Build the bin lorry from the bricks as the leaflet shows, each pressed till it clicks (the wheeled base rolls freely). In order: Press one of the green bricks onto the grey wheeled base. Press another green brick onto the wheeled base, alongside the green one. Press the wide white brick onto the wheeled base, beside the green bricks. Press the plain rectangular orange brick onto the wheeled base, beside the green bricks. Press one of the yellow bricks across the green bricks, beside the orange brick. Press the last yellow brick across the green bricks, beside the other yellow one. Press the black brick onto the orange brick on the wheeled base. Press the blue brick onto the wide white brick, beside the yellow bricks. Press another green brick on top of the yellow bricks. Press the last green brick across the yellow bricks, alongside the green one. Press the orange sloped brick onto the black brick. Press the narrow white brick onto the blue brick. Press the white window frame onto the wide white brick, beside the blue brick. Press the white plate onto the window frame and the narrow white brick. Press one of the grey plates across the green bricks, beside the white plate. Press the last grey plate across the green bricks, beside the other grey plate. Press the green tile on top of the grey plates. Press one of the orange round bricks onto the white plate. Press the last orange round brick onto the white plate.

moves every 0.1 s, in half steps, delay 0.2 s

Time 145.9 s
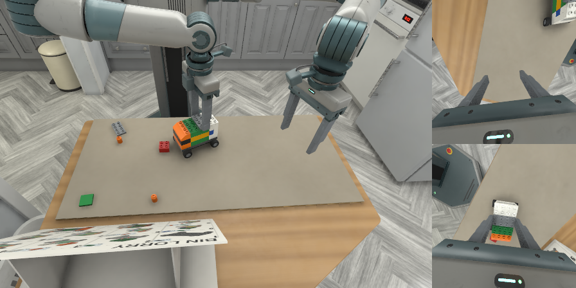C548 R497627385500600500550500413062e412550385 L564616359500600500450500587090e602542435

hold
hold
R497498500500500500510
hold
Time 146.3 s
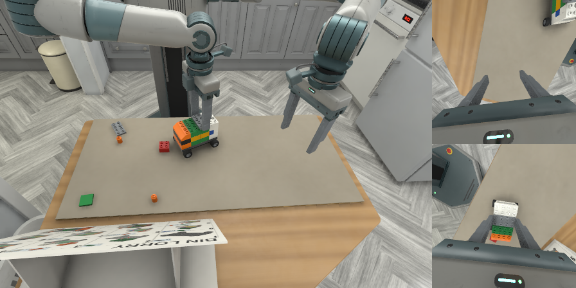C548 R497627385500600500550499413062e412550385 L564616359500600500450500587090e602541435

hold
R497498503
R497488503
R497468503
R486452504
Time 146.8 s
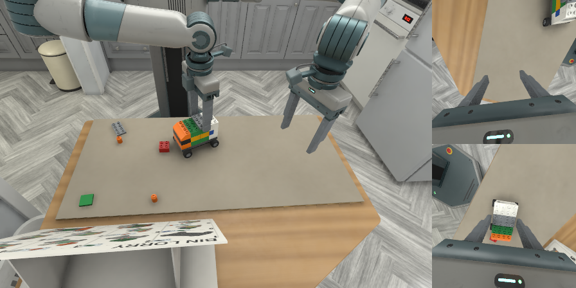C548 R497627384500600500549500413072e412550385 L564616359500600500450500587090e602541435

R464446506
R427452513500498500503
R388462519502496501500
R357476523502494501500
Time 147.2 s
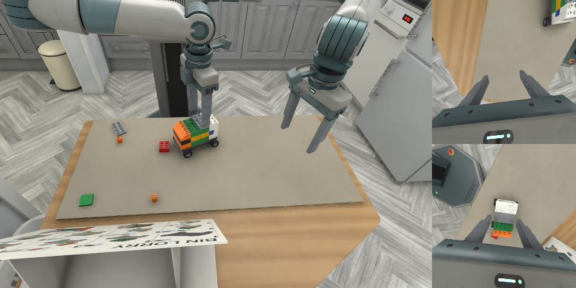C548 R495621385500600499549499413072e410547385 L564616359500600500450500587090e602541435

R339490526
R332504528500494500500e339500520
R329516528
R331530529502494501500
